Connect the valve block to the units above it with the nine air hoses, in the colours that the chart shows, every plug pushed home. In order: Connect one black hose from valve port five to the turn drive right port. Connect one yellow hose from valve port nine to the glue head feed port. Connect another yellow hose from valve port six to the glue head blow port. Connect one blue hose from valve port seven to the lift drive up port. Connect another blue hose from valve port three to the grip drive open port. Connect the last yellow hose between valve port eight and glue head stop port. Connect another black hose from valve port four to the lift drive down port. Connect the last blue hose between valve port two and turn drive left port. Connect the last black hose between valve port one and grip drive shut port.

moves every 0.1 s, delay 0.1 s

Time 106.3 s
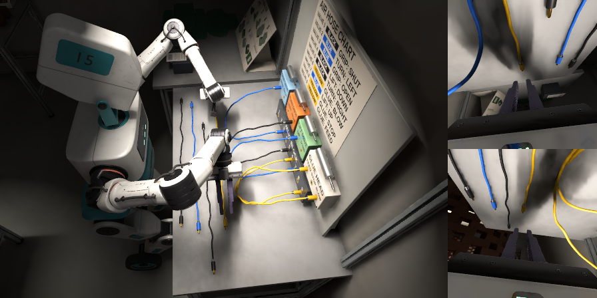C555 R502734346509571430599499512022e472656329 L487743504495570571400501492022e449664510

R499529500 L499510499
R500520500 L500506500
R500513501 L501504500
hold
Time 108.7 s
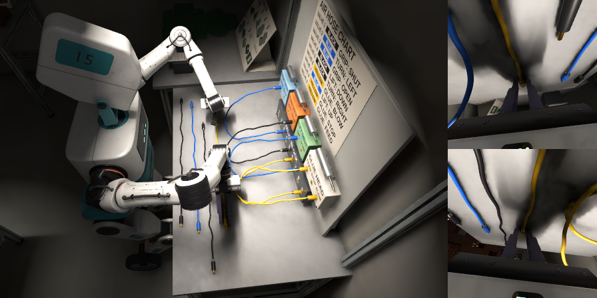C555 R501757345507571430600500510022e480667333 L486757503494571571400500491022e454671509

R500502500
hold
hold
hold
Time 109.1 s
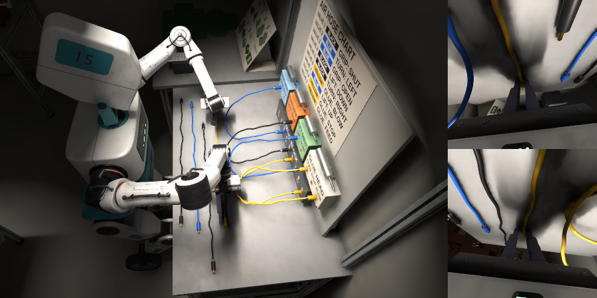C555 R501757345507570429600500510022e480667333 L486757503494570571400500491013e454671509

hold
hold
hold
R501498500 L500497500
R501492501 L500492499
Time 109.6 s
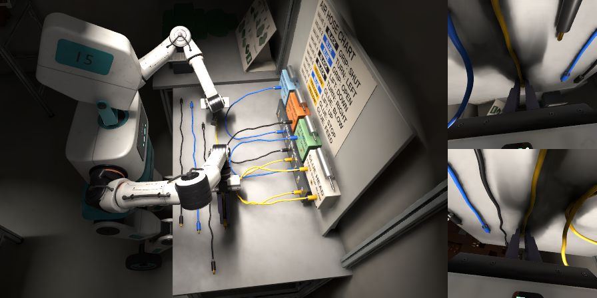C555 R500757345507570429600500510013e480668333 L486757503494570571400500491013e454671509

R499482500500498500500 L499482496500501500500
R497475499500496500500 L498475494500504500500
R496469497500492500500 L496469490500508500500
R496466494500488500500 L493466487500511500500
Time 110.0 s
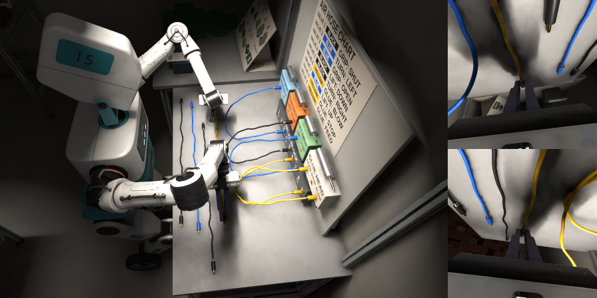C555 R500749345511571430599499515013e477663331 L485749501497571571400500496013e452667509

R494465491500484501500 L491464485500514500500
R494465490499483501500 L492465483500516500500
R497466490499483500500e474479475 L495467482501516500500e485479498
R503468491500484499500e473483473 L501469481501515500500e487480496
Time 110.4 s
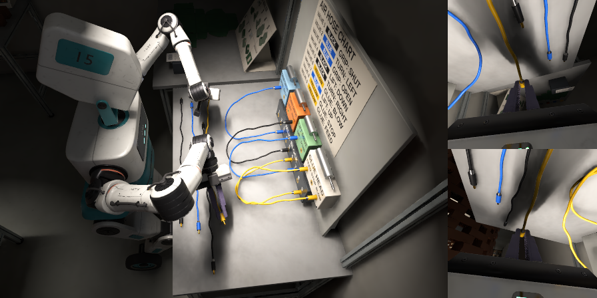C555 R498735342525571434594500535013e469653321 L482735495511571569401501515013e445659511

R511470492501486498500e476490473 L512470478500514499500e489478490
R520472494501487497500e480495475 L522471475499513497500e491476485
R527473495502488497500e483498478 L530472472498512496500e497482483
R531474497502489496500 L535474470498511496500e503489484
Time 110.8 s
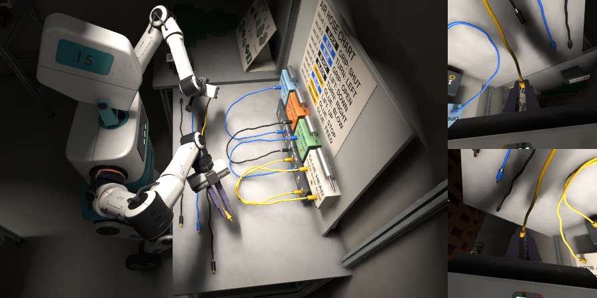C555 R502722339541571443583497556013e458648309 L487722485528570565407503537013e440649506

R533475499503489496500 L538476467497512496500e506493484
R533477499503489496500 L538477465497512495500
R531478500503489496500 L537479464497512495500
R530481502504488496500 L537481462497512495500
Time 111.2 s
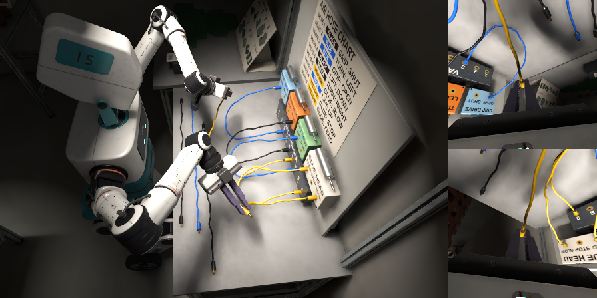C555 R518710338555571455571489570013e453649301 L505709469544571555416511554013e442645499

R530483503504488496500 L536484460497513495500
R530486503504488496500 L535486458497513495500
R528490505505488496500 L534489457496513495500
R526493506505488496500 L533493455495513496500
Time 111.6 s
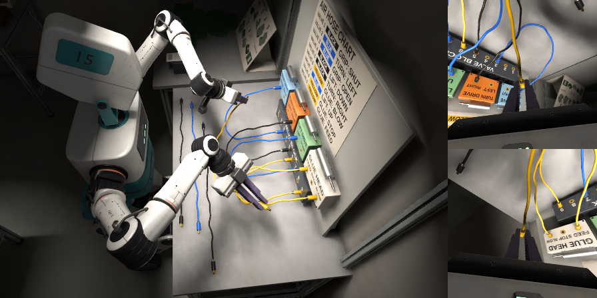C555 R531703339565570471556481580013e450653295 L521703452558569543428519567013e448645490

R525496506505488496500 L532496453495513496500
R524498507505488497500 L530499452495513496500
R522499507505487498500e497511491 L529500451495514496500
R520499508505487498500e496510491 L527500450495514496500
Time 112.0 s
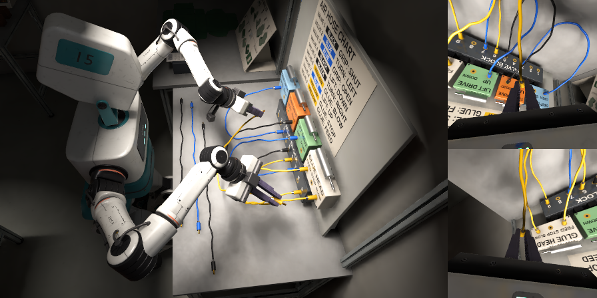C555 R542701343572568488540473588013e450659290 L535701431568569526444527578013e454648482

R518500508505487497500 L525500449495513496500
R517500508506488498500 L524500449495513497500
R515500509506488498500 L522501448494514497500
R513500510506487499500 L520503449494514497500
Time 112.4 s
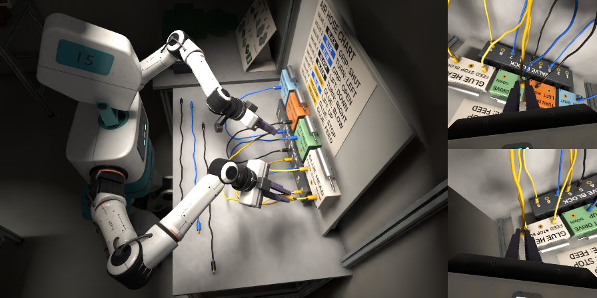C555 R550701346574567508522465591013e449664286 L546701409574567507461535585013e460653472

R511501510505488499500 L517510455495513498500
R510502509504489499500 L514519463496513499500
R509504512502490499500 L511531475497512499500
R508506513501492500500 L508540485498510499500
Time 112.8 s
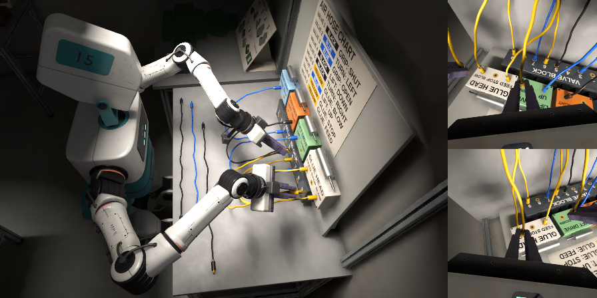C555 R555702350572564526505459591013e450668284 L553706391575565488479541589013e465660464

R508509514501493500500 L506547491499508500500
R507511515501493500500 L505549493499506500500
R507513516500494500500 L505549492500504500500
R507513516500495500500 L505546491500502500500
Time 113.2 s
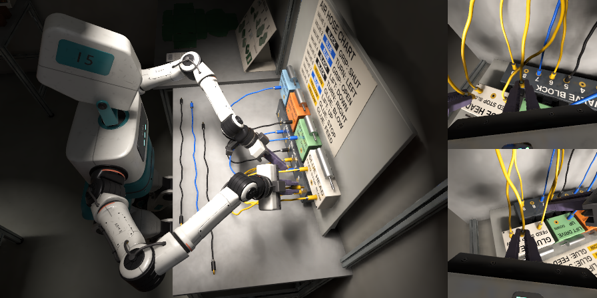C555 R558705356569564533496458591013e453670286 L556724387574564479489542590013e469671466

R507512513 L506538493
R506511510500498500500e507499506 L506530495
R504508507e505498505 L505519497
R503504504 L504511498
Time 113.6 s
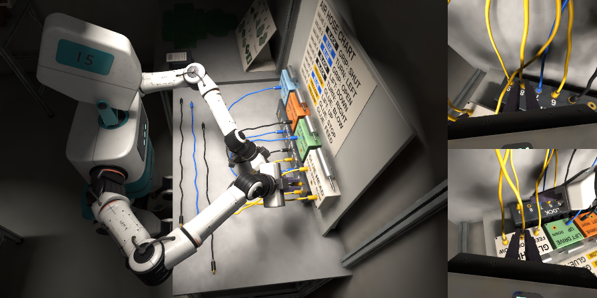C555 R561711362567564537491458590013e458671289 L558741384574564478490542590013e472680462

R501502502 L502505499
hold
hold
hold
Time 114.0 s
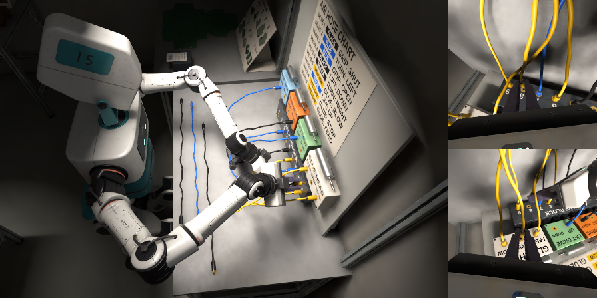C555 R561712363567564537491458590013e458671290 L559744383574564478490542590013e472682460

hold
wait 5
R506500500500499500500 L507500501
R512499501 L513500501500500501500
R513500501 L514501501
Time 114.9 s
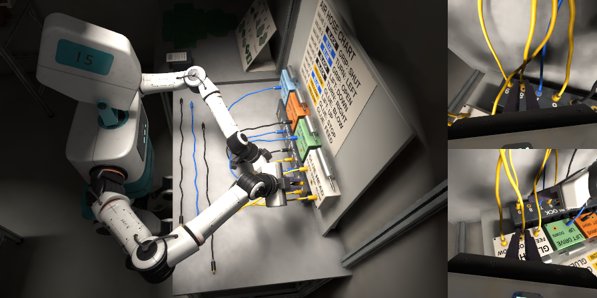C555 R563712363567564538490458590013e459671291 L561744384573564478490542590013e472683460

R511500501 L511500501
R509500501 L509500501
R509499500 L509500501
R510499500 L509499501
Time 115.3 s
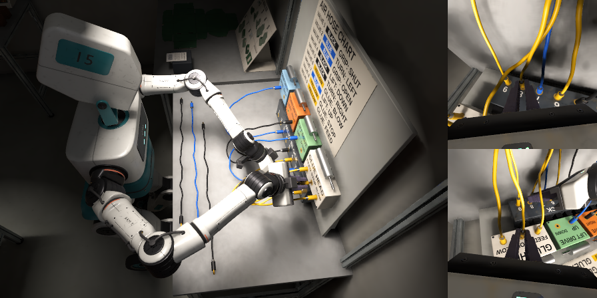C555 R567712364566565538490458590013e462671294 L566744384573565478490542590013e473685458

R512498500 L512499502
R514497500 L515498503
R516497500 L516497503
R519496500 L519497504
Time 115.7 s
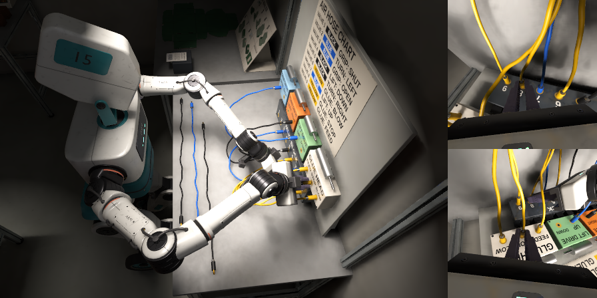C555 R569712364565566538490458590013e464672296 L567744384572566478489542590013e473687456

R519496500 L520496504
L518496504
L517496504
R511497500 L511498503
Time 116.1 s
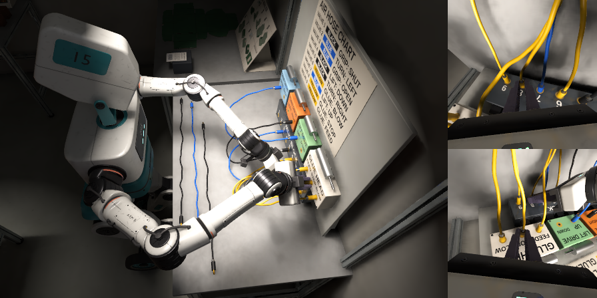C555 R571712364563568538490459590013e466672298 L569744384570568478489541590013e473688454

R504499500 L505499502
R501499500 L502500501
R499500500 L500500501
R498500500 L499500501
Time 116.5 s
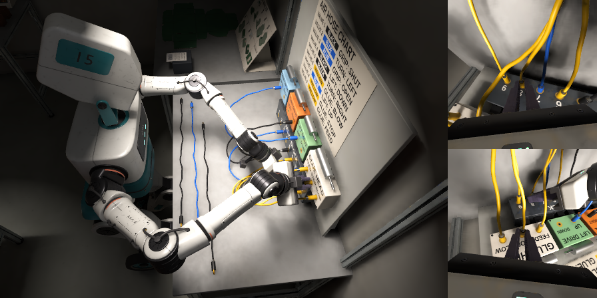C555 R570712364566565538490458590013e465672296 L569744384572565478490542590013e473687456

hold
L500500501500500500500
hold
hold
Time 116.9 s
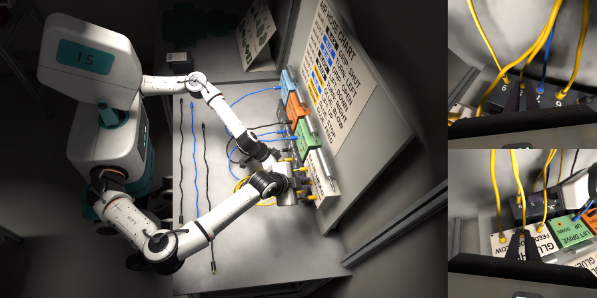C555 R570712364567564538490458590013e464672295 L569744384573565477490542590013e473686457

R500499500500500501512 L501500501500500500512
R502499500 L503500501
R502499500500500500500
Re499496501
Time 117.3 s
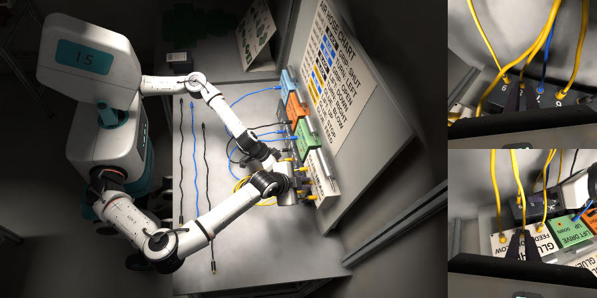C555 R570712364566565538490458590013e464672296 L569744384573565477491543590015e473687456

hold
R500500500 L500499499
hold
hold
hold
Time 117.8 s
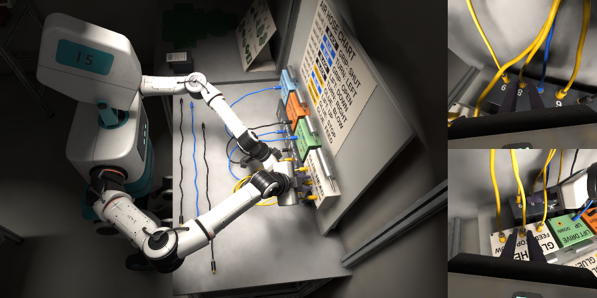C555 R571712364567565538490458590025e464671296 L570744384573565477490542590025e473687456

R496497498 L496497501
R492494496 L491493502
R486490493 L485485504
R481487490500501500500 L480478505
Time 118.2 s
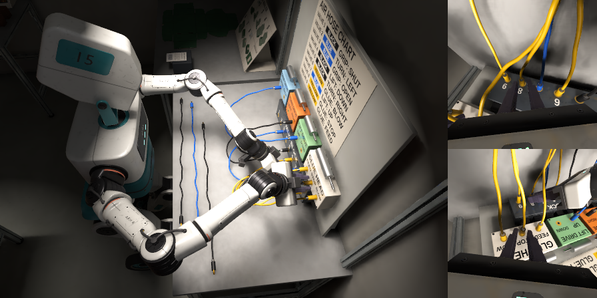C555 R569710363567564538490458590025e463671295 L567742385573565477490542590025e473685458

R478486487500503500500 L479467506e494470515
R479488485500504500500 L479459505500499501500e492469513
R482491484500505500500 L482453505500497501500e491471509
R485494484500507501500 L486450505500495501500e490472503
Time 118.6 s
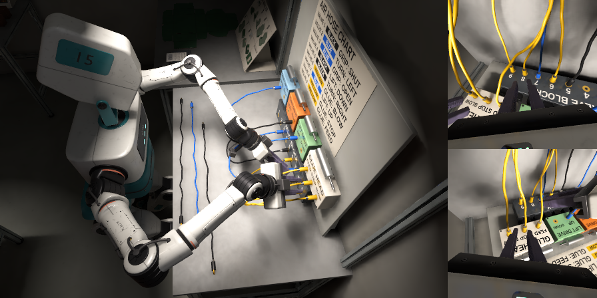C555 R560704357569564534494458590025e455670288 L558727387573565478489543590025e470674465

R489494484500508501500 L490451506501493500500e489473497
R491494484499509500500 L491455509501491500500
R493495481498511500500 L492464518502488501500
R495496478497513501500 L491475528503485501500
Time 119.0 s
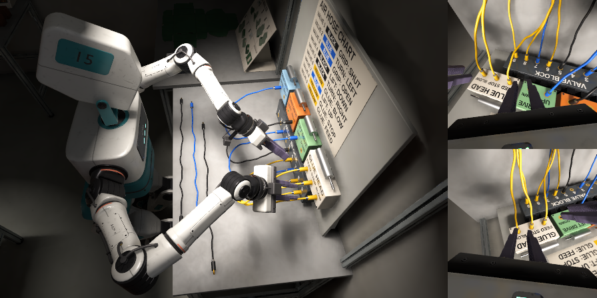C555 R555702349572564525506458591025e450669284 L553706391575565488479542588025e466662465

R494498475496515501500 L489487537504483501500
R493500473495516501500 L487495544505482502500
R491500471494518502500 L484498546505482503500
R488500471494518502500e497488505 L480500546505482503500
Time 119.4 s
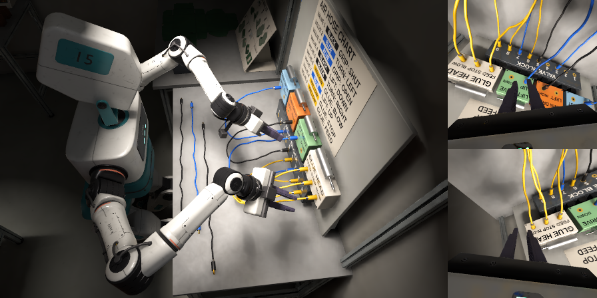C555 R552701338575566503528464589025e448666284 L548701408574567511456536582025e462655466

R484500472495518502500 L476501546505482503500
R481500472495518503497 L474501545505482504497
R478501473495518504500 L471502543505481504500
R475503475495518504500 L468503541505481504500e492490505
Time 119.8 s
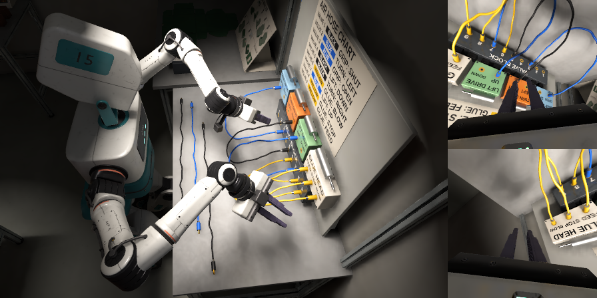C555 R545701325570568478552472581025e446662285 L537701428564568534434528569025e458650470

R472506477495518504500 L465506539504481505500e492491506
R470509478496518504500 L463509537503481505500
R468515480496518505500 L461515534503482505500e493493504
R466520482496518505500 L460520531503482506500e492491501
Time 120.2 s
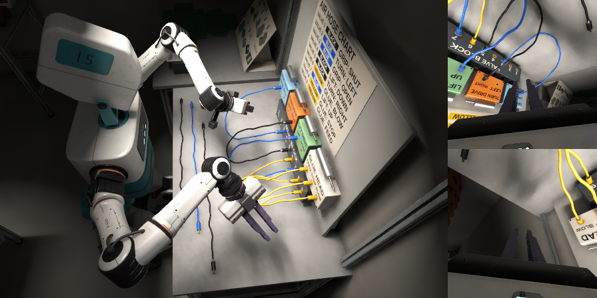C555 R532704315557569456573480565022e446660286 L521704444548570553416520550022e455647474

R464524485497517505500 L459525528503482506500e495495501
R464529488497516505500 L458530525502483506500e496495498
R464533490498516505500 L458533521501483506500e498498498
R463535492498516505500 L459534518501483505500e504504500
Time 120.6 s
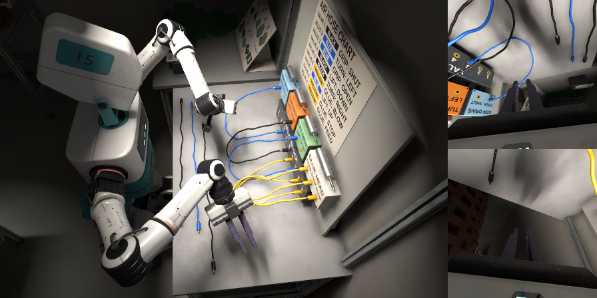C555 R517715309540570441588488545022e447660287 L503715456527570566404512527022e452643474

R463536494498515505500 L460537515501484505500e509510501
R464538497499515505500 L461539513501485505500e511512501
R465539499499514505500 L463540510500486505500
R468539500499513504500e515508507 L466539508500487505500
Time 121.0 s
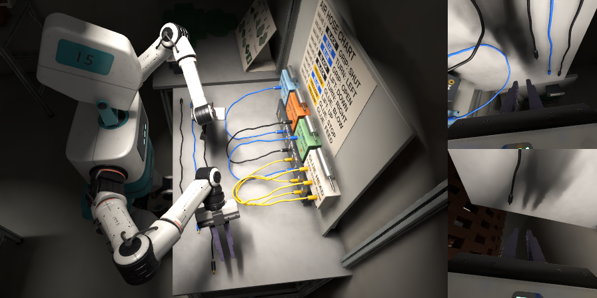C555 R503729306523570433596494527022e451663289 L487730461509570571400506506022e454647474

R475535501500510503500 L473535505500490504500
R482530501501507503500 L481530503499493502500
R490522501501504502500 L490521502499496501500
R496513500 L496513501e507511503
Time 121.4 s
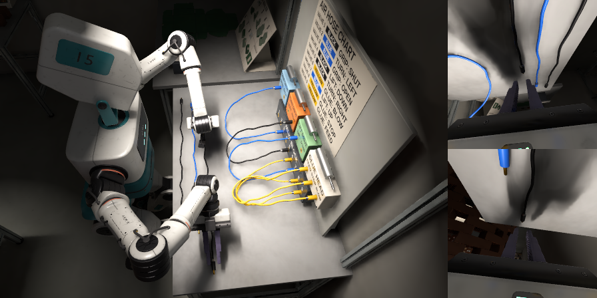C555 R491745306509571430599499512022e457667291 L475745464494570571400501491022e460654474

R499506500 L499506500
hold
R500500500500500500500
hold
R500501500 L500501500
R501507501 L500507500
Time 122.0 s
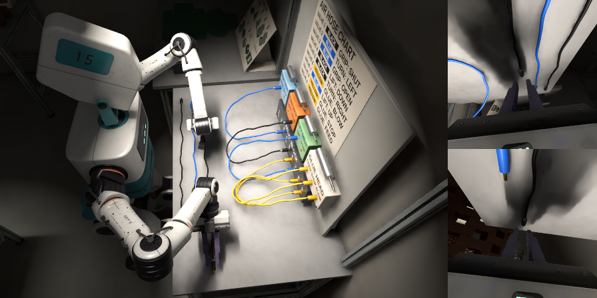C555 R490748306507571430599500510022e459668292 L474748464493571570401500490022e462657475

R501514502 L500514500
R501517501 L500517499
R500516500 L500516499
R500512500 L500512500
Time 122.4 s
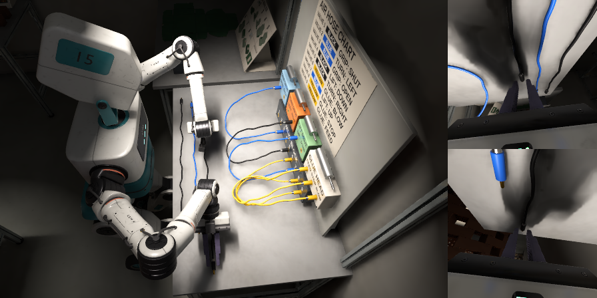C555 R490753307507571429600500510022e461670293 L474753464493571570401500489022e464660474

R500509500 L500509500
hold
hold
R500501500500500500478 L500500500500500500478
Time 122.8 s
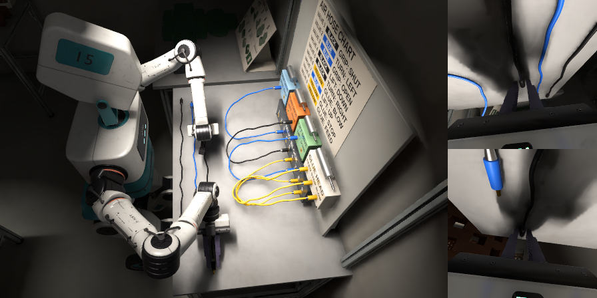C555 R490757307507571429600500510022e463672294 L474757464493571571401500490022e465662473

L500501500
hold
hold
hold
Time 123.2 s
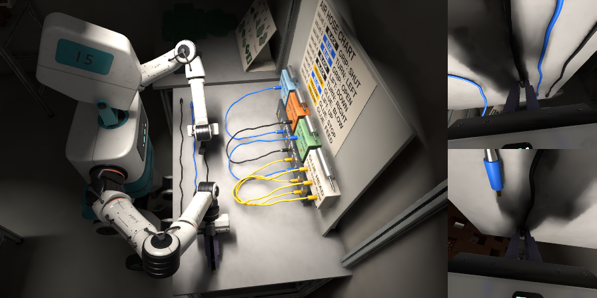C555 R490757307507570429599500510013e463672294 L474757464493570571401500489014e465662473

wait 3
R501497500 L501497500
R501492501 L501491499
R501485502 L501480499
R502480503500499500500 L503471499500501500500
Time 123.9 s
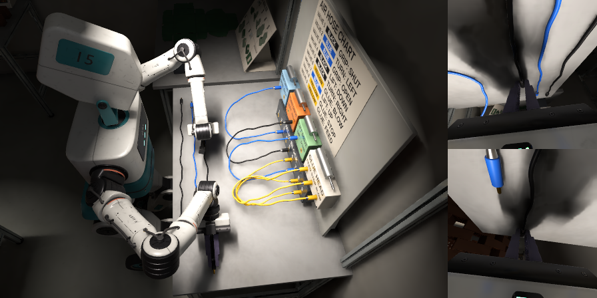C555 R491755307507571429599500510013e462672293 L474755464493571570401500490013e465661473

R507474507500496499500e494485502 L509465499500503499500
R514470510500494498500 L515461500500506498500
R521466514500492497500 L523460502501509498500
R527462516501489497500 L530461503501511497500
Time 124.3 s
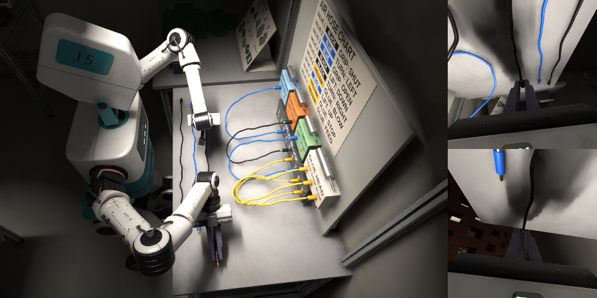C555 R495743311513571431599498517013e460666294 L479739464499571570400502496013e459653477

R530460518501487497500 L533463503500512496500e485483506
R531459520501487496500 L534464503500513495500
R533460521501486495500 L536464502500514495500
R534461522501485495500e494485507 L537466502500515495500
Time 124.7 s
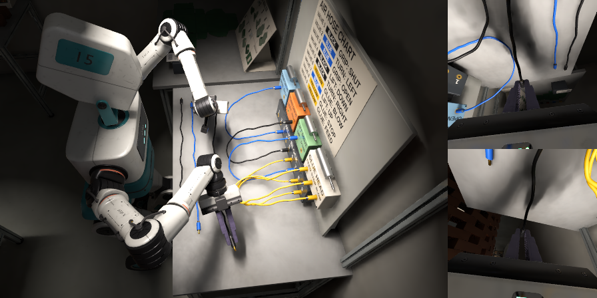C555 R508725319530571436593492535013e457659296 L494722465516571569401508515013e453646480

R535463523502485495500e494486507 L538468502499516495500
R535465525503484495500 L539469502498517495500
R535469526503483495500 L539473502498517495500
R535474527503482495500 L539478500498518495500
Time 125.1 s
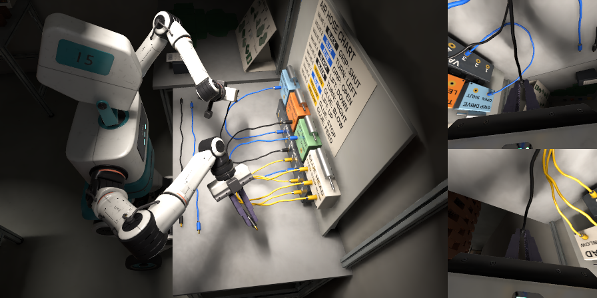C555 R521711328546570446584486553013e455653299 L508710466534570562407514535013e447643486

R533481530503482495500 L537483497498518495500e493501517
R530487534504482495500 L535488493497518494500e494503516
R527492538504482496500 L533493489496519495500e497506516
R525496541505482496500 L531497486496519495500
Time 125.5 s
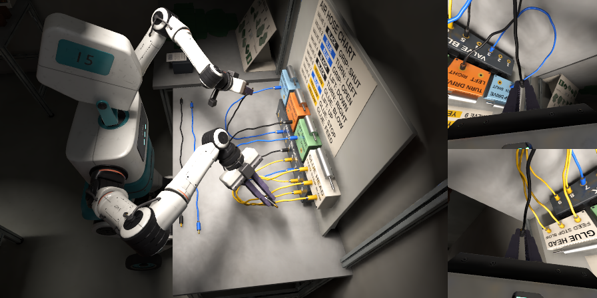C555 R537702344565569467563477574013e456653301 L527702464557569545424523560013e445644493

R522499543505482497500 L529499483496518495500
R519500545505482497500 L526500480495518496500
R516500546506482497500e508504505 L523500479495518497500
R512500547506482497500e507505504 L520500478495519497500
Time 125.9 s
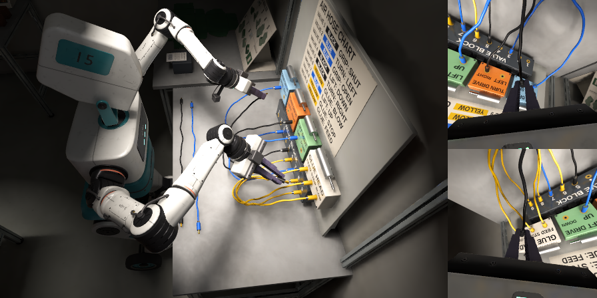C555 R546701363573567490540469586013e460655304 L539701457570567523445532577013e445648499

R508500547506482498500e508507504 L516501476495519497500
R507501546506482499500e509508504 L513502477495518497500
R506502540505483499500e508508503 L510509480495517498500
R505503532504485499500 L509519483496515499500
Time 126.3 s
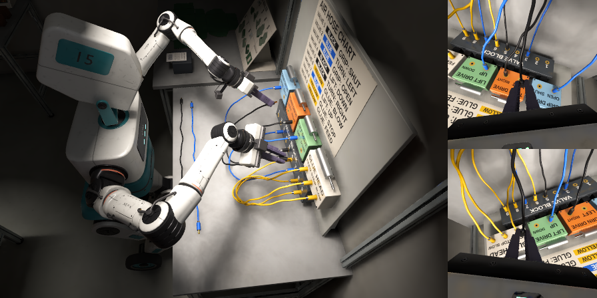C555 R550701384574565516515461591013e464657306 L546702447576565498469539587013e446654505

R506505522503488500500 L507532487497513499500
R507507514502490500500 L506541490499511500500
R507509509501492500500 L505546491500509500500
R507511507500493500500 L505548489500506500500e513520498
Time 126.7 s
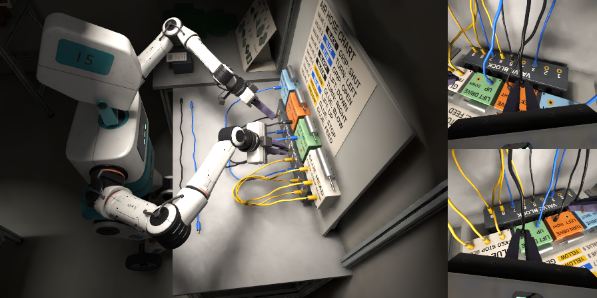C555 R552703392571564530500458591013e467661307 L549714442575564483485542589013e449663509

R508512506500495500500 L505547486499503500500e515519493
R508514505500496500500 L506544485e517520489
R508512505500497499500 L507537487
R507511505500497500500 L507529489
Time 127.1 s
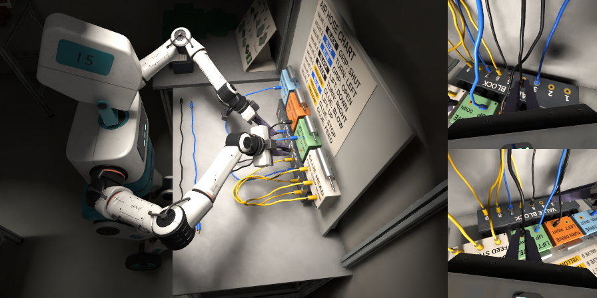C555 R556709395568564536492458590013e469665308 L552737435573564478490542590013e456672507

R505507504 L505518493
R504504502 L504510497
L502504499
hold
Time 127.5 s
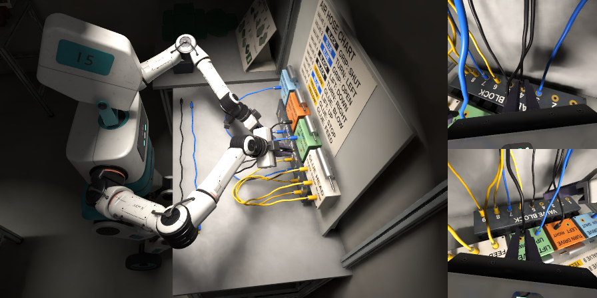C555 R558712397567564537490458590013e471667309 L554744433574564478490543590013e460677504

hold
hold
R500500500
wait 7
R506500500 L507501501500501500500
R511500501 L512501501500502501500
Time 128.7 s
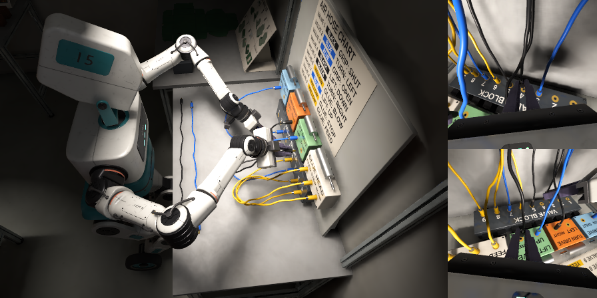C555 R558712397567564537490458590013e471667309 L554744433574564478490542590013e460677503

R512500501 L513501501
R510500501 L510500501
R509500501 L509500500
R509500501 L509500500
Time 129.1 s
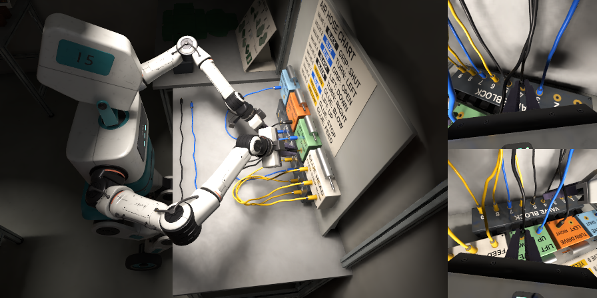C555 R563712397567564537490458590013e473668312 L559744433573565477491542590013e461678501

R509499501 L509499501
R512498501 L512498502
R514498501 L515498502
R516497500 L516497503
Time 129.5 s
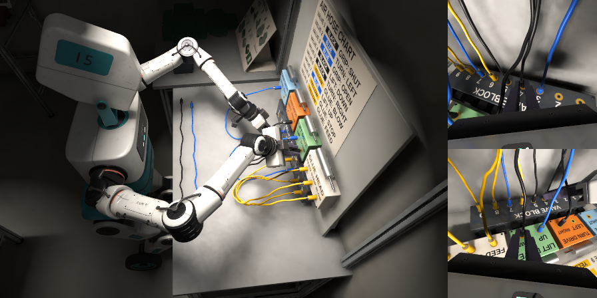C555 R565712397566565537491458590013e474669314 L562744434572566477491542590013e462678500

R519496500 L518497503
R519496500 L518496504
R518496500 L518496504
R517496500 L517496503
